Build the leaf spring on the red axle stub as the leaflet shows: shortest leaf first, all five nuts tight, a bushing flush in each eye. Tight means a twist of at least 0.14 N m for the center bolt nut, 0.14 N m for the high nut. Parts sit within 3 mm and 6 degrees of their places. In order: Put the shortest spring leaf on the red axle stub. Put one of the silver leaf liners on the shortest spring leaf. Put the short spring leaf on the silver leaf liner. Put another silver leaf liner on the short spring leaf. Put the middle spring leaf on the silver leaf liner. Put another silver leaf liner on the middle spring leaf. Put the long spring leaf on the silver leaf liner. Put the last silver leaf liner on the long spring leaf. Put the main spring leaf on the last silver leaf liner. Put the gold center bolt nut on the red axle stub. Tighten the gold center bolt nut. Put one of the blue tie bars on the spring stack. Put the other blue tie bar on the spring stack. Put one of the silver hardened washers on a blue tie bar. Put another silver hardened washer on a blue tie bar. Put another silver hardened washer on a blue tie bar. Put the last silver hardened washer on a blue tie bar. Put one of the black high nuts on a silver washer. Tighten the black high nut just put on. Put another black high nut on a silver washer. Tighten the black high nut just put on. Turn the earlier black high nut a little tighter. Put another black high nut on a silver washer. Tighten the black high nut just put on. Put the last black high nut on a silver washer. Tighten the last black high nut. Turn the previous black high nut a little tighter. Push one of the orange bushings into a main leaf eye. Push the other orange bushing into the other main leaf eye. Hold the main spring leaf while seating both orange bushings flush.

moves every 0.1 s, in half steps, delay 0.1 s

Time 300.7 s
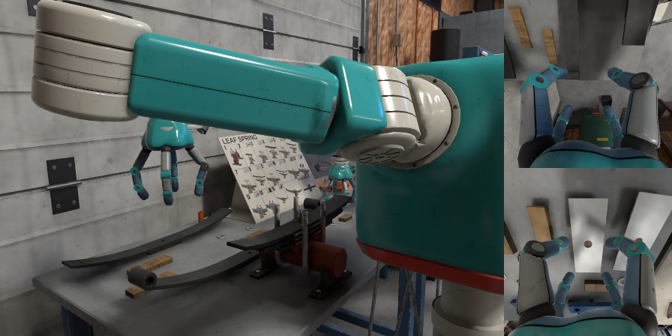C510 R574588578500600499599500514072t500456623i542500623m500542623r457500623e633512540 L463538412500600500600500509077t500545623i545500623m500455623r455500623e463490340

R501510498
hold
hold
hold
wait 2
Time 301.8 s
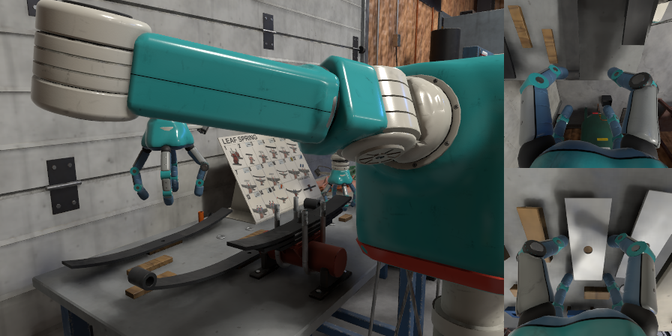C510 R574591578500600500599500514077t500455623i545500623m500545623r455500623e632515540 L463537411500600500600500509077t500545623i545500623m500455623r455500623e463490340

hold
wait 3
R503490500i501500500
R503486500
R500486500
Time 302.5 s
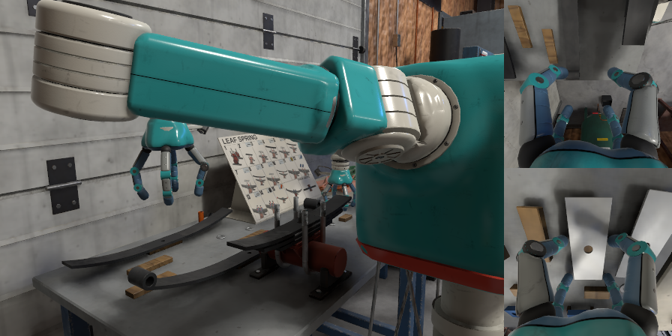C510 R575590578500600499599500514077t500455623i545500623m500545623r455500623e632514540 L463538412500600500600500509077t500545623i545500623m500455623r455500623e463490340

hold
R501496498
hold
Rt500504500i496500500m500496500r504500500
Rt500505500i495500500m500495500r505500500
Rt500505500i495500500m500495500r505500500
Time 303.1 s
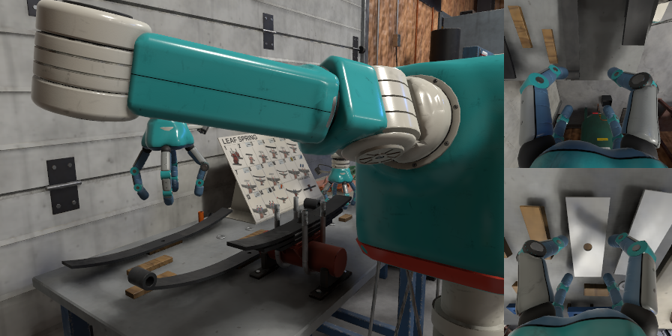C510 R575590578500600499599500514076t500455623i545500623m500545623r455500623e632514540 L463537412500600500600500509077t500545623i545500623m500455623r455500623e463490340

Rt500505500i495500500m500495500r505500500
Rt500505500i495500500m500495500r505500500
Rt500501500i495500500m500495500r505500500
Rt500501500i498500500m500498500r502500500
Rt500505499i493500498m500492498r507500499
Rt500507499i491500498m500491498r509500498
Rt500506499
hold
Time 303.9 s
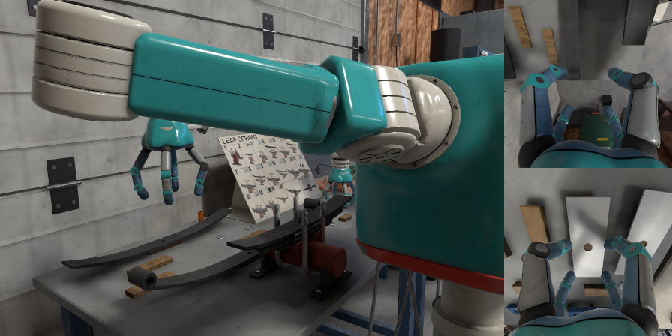C510 R575590578500600499599500514062t500462623i538500623m500538623r462500623e632514540 L463538412500600500600500509077t500545623i545500623m500455623r455500623e463490340

R500492497
R498474493500498500500
R493452482500494500500
R481442449502482501500
R468442412502468501500
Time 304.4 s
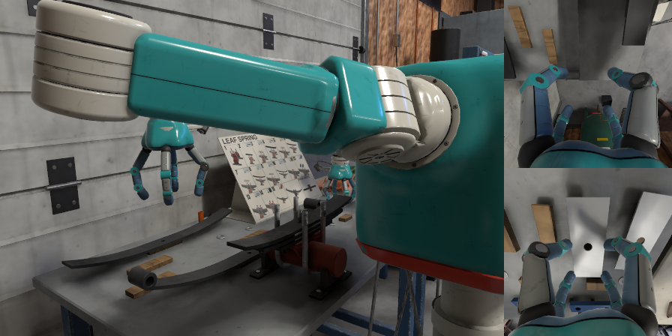C510 R574585576500600499599500516062t500462623i538500623m500538623r462500623e634511540 L463538412500600500600500509077t500545623i545500623m500455623r455500623e463490340

R462444393500462500500
R459444390498460499500
R457446389498460499500
R457448386500460500500
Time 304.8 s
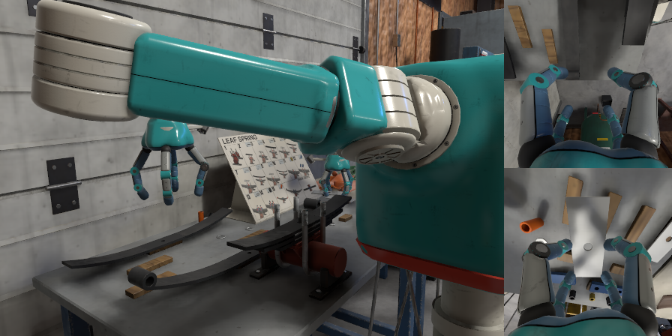C510 R565572552500600500589500546062t500462623i538500623m500538623r463500623e634503540 L463538412500600500600500509077t500545623i545500623m500455623r455500623e463490340

R458450385499460502500
R457454386497460500500
R457456386498460499500e442478492 Le500500500
R458458385500460500500
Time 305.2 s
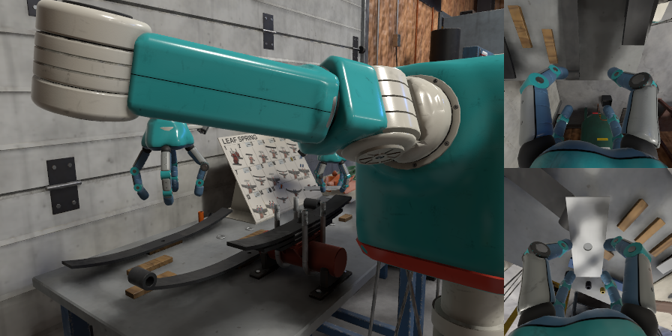C510 R556564530500600500573500568062t500462623i538500623m500538623r463500623e628500540 L463537412500600500600500509077t500545623i545500623m500455623r455500623e463490340

R458460382499460502500
R458462385499462502500
R456460384500460500500
R456460384500460500500
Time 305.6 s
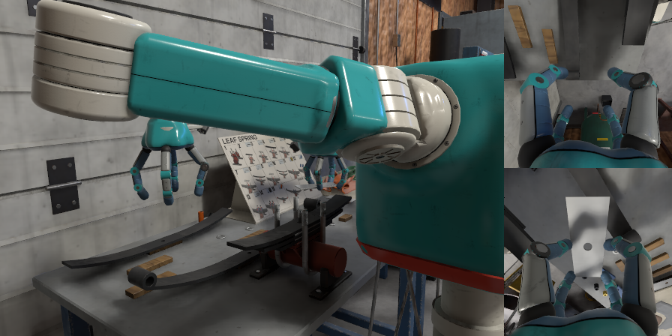C510 R547555504500600500549500587062t500462623i538500623m500538623r463500623e612496536 L463537412500600500600500509077t500545623i545500623m500455623r455500623e463490340

R456462384497460500500
R456466384497460500500
R456472384499460502500
R457478386499462502500
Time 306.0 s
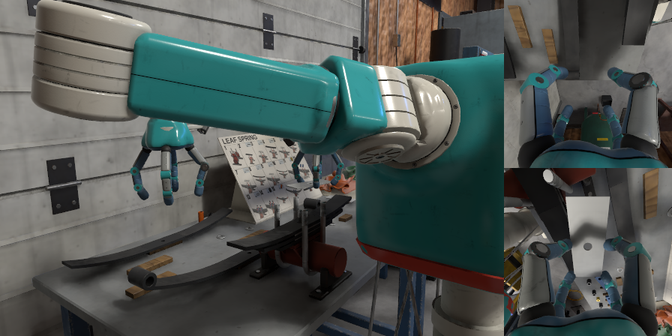C510 R537548478501600499520500598062t500462623i538500623m500538623r463500623e592493526 L463537412500600500600500509077t500545623i545500623m500455623r455500623e463490340

R464492400500468500500
R472502420500474500500
R482506447499482502500
R490504470499488502500
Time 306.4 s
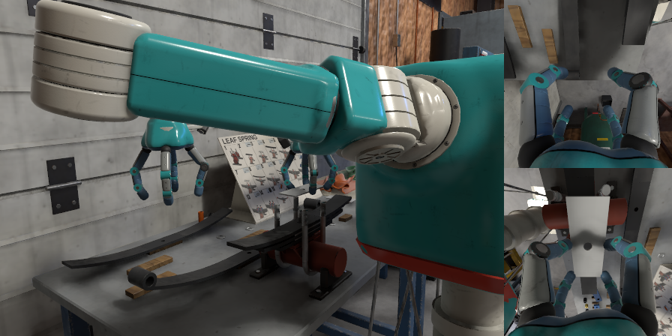C510 R529547456501600500495500600062t500462623i538500623m500538623r463500623e576492511 L463538411500600500600500509077t500545623i545500623m500455623r455500623e463490340

R496500485i493499499r507499499
R499498494
hold
hold
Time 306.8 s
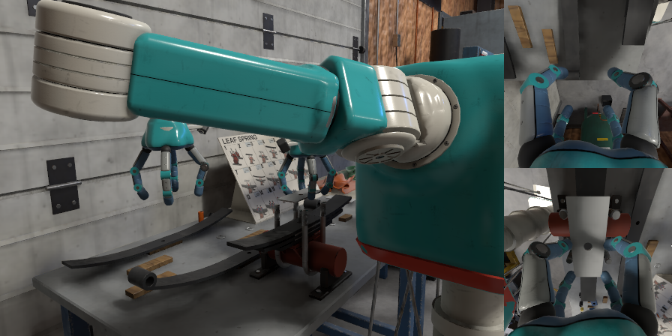C510 R527548452501600499489501599062t500462623i538500623m500538623r462500623e574493508 L463538412500600500600500509077t500545623i545500623m500455623r455500623e463490340

Ri493499499r507499499
Ri493499499r507499499
Ri493499499r507499499
Ri493499499r507499499
Ri493499499r508499499
Ri493499499r508499499
Ri493498499r507499499
R502506501499500502500i493498499r507498499
R502516501498500503500i493498499r507498499
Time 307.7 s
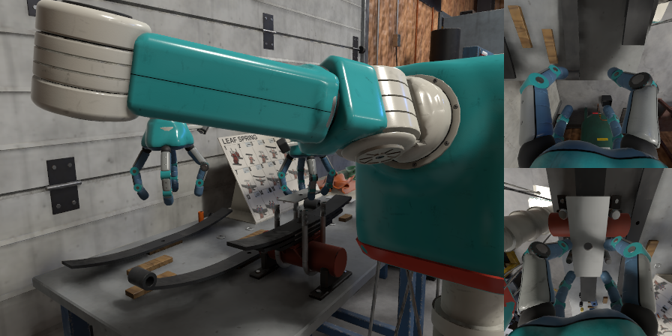C510 R527548452501600499490501599062t500462623i538500623m500538623r463500623e574493508 L463538412500600500600500509077t500545623i545500623m500455623r455500623e463490340

R503520500i493498499r507498499
R502518501i493498499r508498499
R501514498i493498499r508498499
R501508498i493498499r508498499
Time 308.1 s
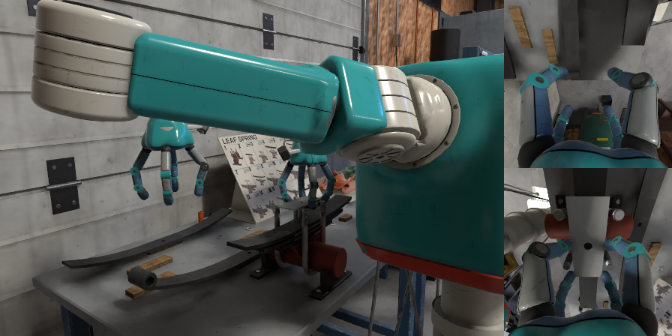C510 R527553453499600498490502599062t500462623i538500623m500538623r462500623e574496509 L463538412500600500600500509077t500545623i545500623m500455623r455500623e463490340

R501502498t500506499i493498499r507498499
Ri493498499r507498499
Ri493498499r508498499
Ri493498499r508498499
Ri492498499r508498499
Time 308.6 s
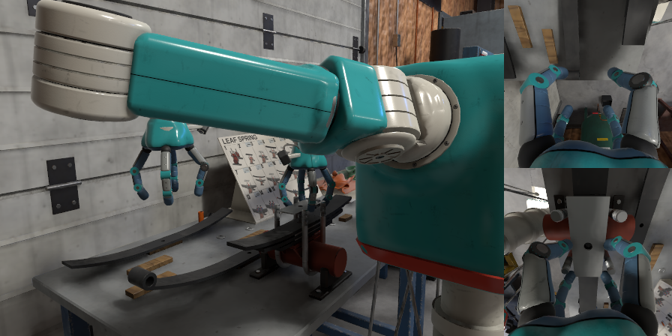C510 R527555453499600498490502599062t500463623i538500623m500538623r463500623e574497509 L463538412500600500600500509077t500545623i545500623m500455623r455500623e463490340

R500500500i492498499m500493499r508498498
R498502499i493498499r508498498
R501502498i493498498r508498498
R503500500i493498499r507498499
R503500500i492498499r507498499
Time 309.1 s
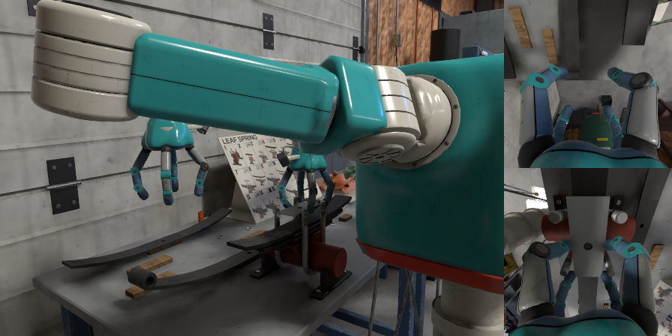C510 R527556452499600498490502599062t500463623i538500623m500538623r463500623e574497509 L463538412500600500600500509077t500545623i545500623m500455623r455500623e463490340

R501502498i493498499r507498499
R501504498i492498499r507498499
R501504498i492498499r507498499
Ri492498499r507498499
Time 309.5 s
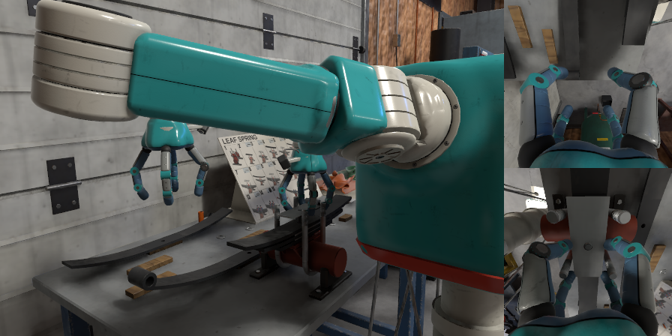C510 R527557453499600498490502599062t500463623i538500623m500538623r463500623e574498509 L463538412500600500600500509077t500545623i545500623m500455623r455500623e463490340

Ri493498498r508498498
Ri493498498r508498498
Ri493498498r507498498
R500498500i493498499r507498499
R500506500i493498499r507498499
R501514498i493498499r507498499
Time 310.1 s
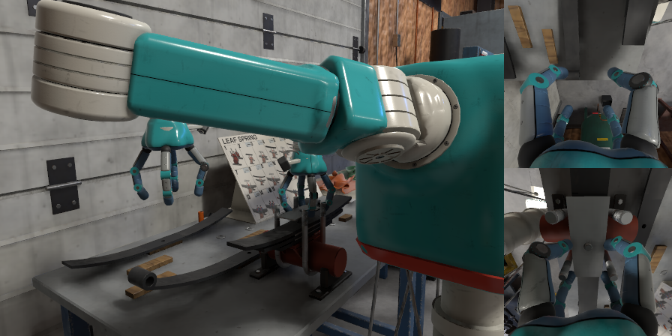C510 R527558453499600498490502599062t500463623i538500623m500538623r463500623e574498509 L463538412500600500600500509077t500545623i545500623m500455623r455500623e463490340

R501514498i492498499r508498499
R501512498i492498499r508498499
R501508498i492498499r507498499
R500504500i493498499r507498499
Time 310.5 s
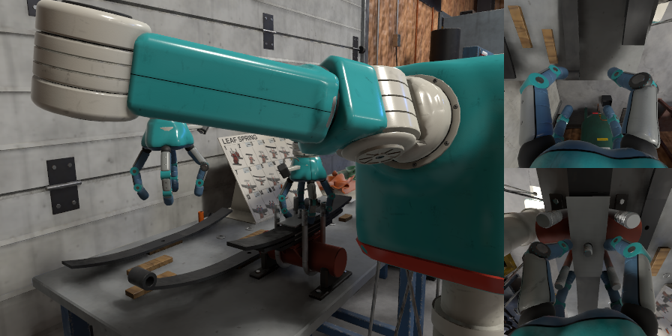C510 R527561453499600498490502599062t500463623i538500623m500538623r463500623e574501509 L463538412500600500600500509077t500545623i545500623m500455623r455500623e463490340

R500500500i493498499r507498499
Ri492498499r507498499
Ri492498499r507498499
Ri492498499r507498499
R501498498t500504499i494499499m500495499r506499499
Rt500501500i498500500m500498500r502500500
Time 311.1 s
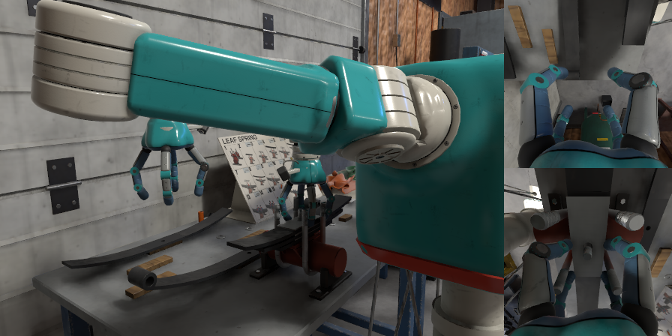C510 R527563453499600498490502599062t500463623i538500623m500538623r463500623e574501509 L463538412500600500600500509077t500545623i545500623m500455623r455500623e463490340

Rt500499500i501500500m500501500r499500500
Rt500498500i502500500m500502500r498500500
Rt500497500i503500500m500503500r497500500
Rt500496500i504500500m500504500r496500500
hold
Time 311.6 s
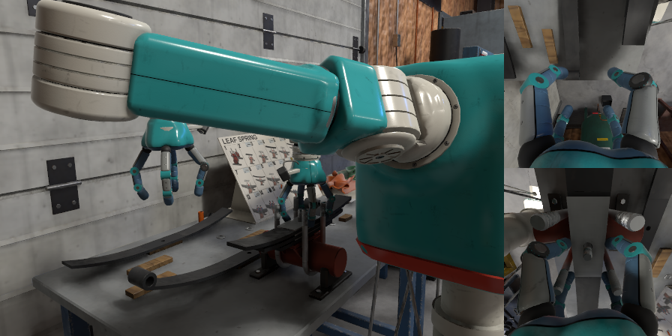C510 R527563453499600498490502599069t500459623i541500624m500541623r459500623e574501509 L463538412500600500600500509077t500545623i545500623m500455623r455500623e463490340

Ri503500500
R503492500i501500500 L500498503
R503472500 L491498523500498500500
R503448502 L480500547
R514428518 L465502578500496500500
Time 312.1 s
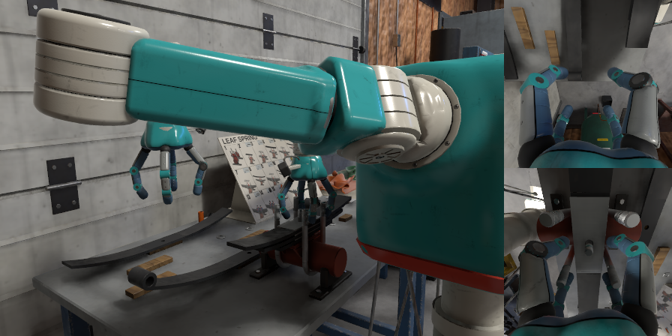C510 R527557453499600498490502599073t500457623i543500624m500543623r457500623e574498509 L461538417500600500599500510077t500545623i545500623m500455623r455500623e461493345

R532420538 L456504601500492500500
R556440563 L453504612500492500500
R571466582e580476571 L453506615500494503500
R578482590 L450504615500494503500
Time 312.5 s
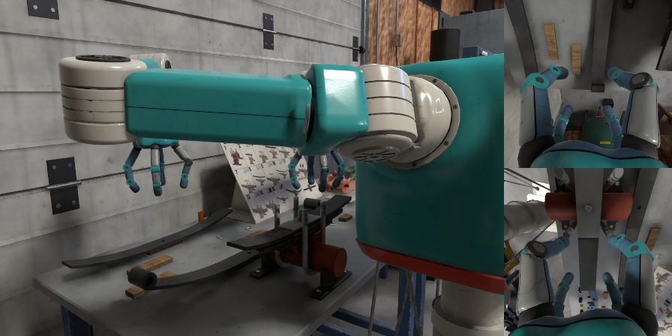C510 R536545463499600498490502599073t500457623i543500624m500543623r457500623e582492517 L451539437501600499599499515077t500545623i545500623m500455623r455500623e457498364

R581486589501500498500 L450504612502492501500
R581488589 L457504600502492501500
R579488588 L464502583
R579488588503500500500 L477498555500498503500
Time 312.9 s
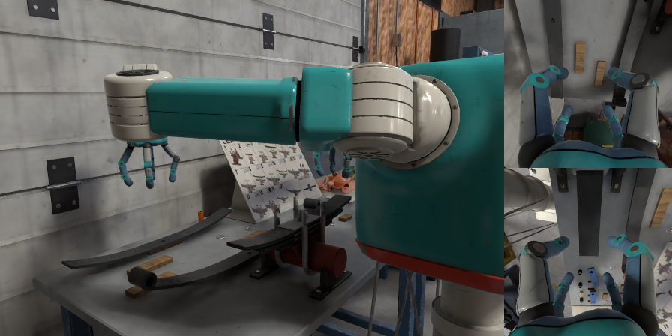C510 R556543486499600498490502599073t500457623i543500624m500543623r457500623e611490535 L440541463501600499598499520077t500545623i545500623m500455623r455500623e461500395

R579490588 L486498532500498503500
R579490588 L492498514
R580488591e624490504
R578488590501500498500e619486493
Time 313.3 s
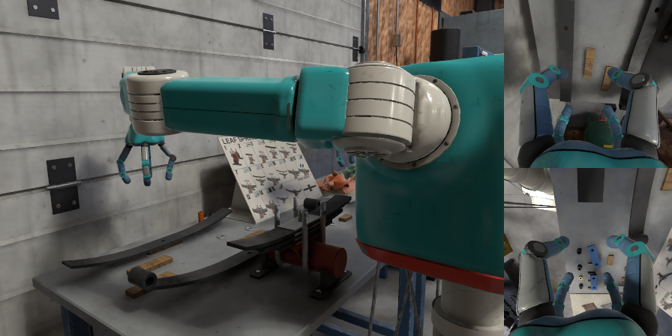C510 R571541504499600499490501599073t500457623i543500624m500543623r457500623e632490539 L438541467500600499598500521077t500545623i545500623m500455623r455500623e464499401

R579490588e613492484
R578488590e608488475
R577488588
R568490577503500500500
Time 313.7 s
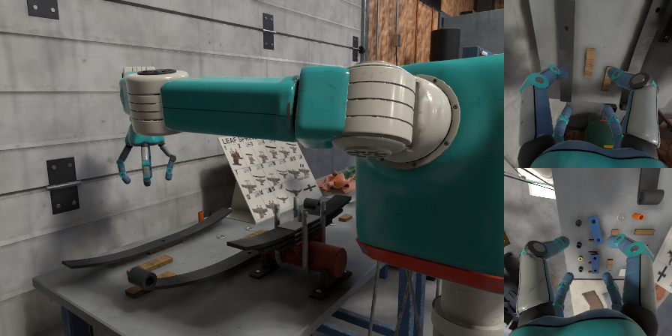C510 R588539524499600499490501599073t500457623i543500624m500543623r457500623e658487536 L438542468500600499598500521077t500545623i545500623m500455623r455500623e464499401

R557490561
R538492543
R524494525
R510494510
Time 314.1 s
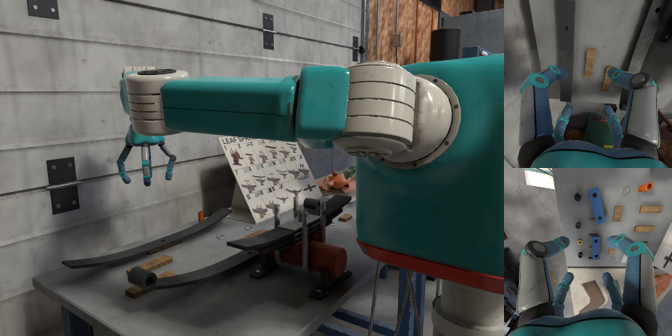C510 R599538536499600500490500599073t500457623i543500624m500543623r457500623e671486530 L438542467500600499598500521077t500545623i545500623m500455623r455500623e464499401

R503496502
hold
hold
B501500500
B509500499
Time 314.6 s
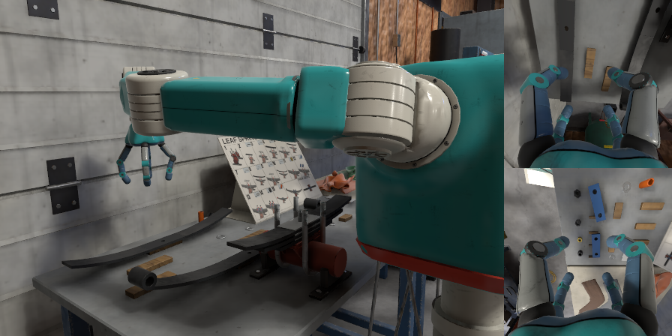C510 R599538537499600500490500599073t500457623i543500624m500543623r457500623e672485530 L438541467500600499598500521077t500545623i545500623m500455623r455500623e463499401

B521500497
B528500495
B525500496
B514500497
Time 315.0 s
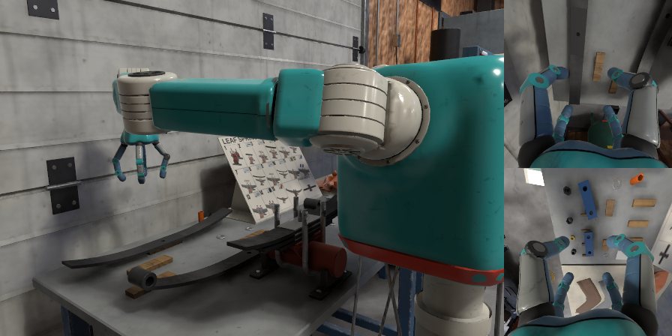C510 R593539546500600500491500600073t500457623i543500624m500543623r457500623e667485536 L431543478501600499598500520077t500545623i545500623m500455623r455500623e456499411

B505499492
B503499477
R500498500 B504499464
L500502507500500500500 B503499463
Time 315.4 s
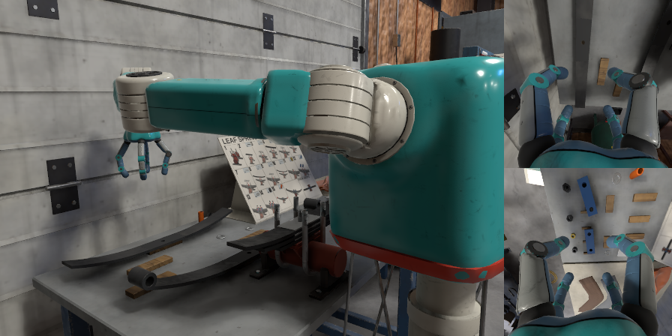C510 R598537545499600500495500600073t500457623i543500624m500543623r457500623e669485535 L433541484500600500599500516077t500545623i545500623m500455623r455500623e455499415

R503498499 B501498476
hold
R500496496 L500494493
hold
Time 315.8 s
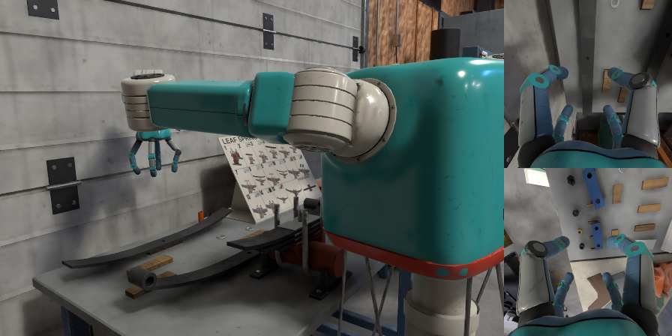C510 R605538544499600500501500600073t500457623i543500624m500543623r457500623e676485529 L436541493500600500599500510077t500545623i545500623m500455623r455500623e454499424

hold
R501496498
hold
hold
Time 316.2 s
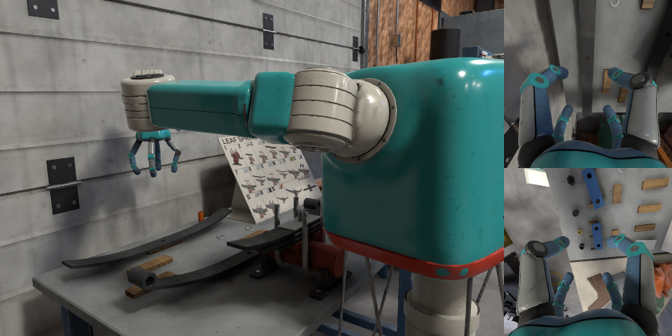C510 R605538544499600500501500600073t500457623i543500624m500543623r457500623e676485529 L436541493500600500599500510077t500545623i545500623m500455623r455500623e454499424

hold
L500516500t500502500i502500500m500498500r498500500 B500500500
L500538500
L502564501
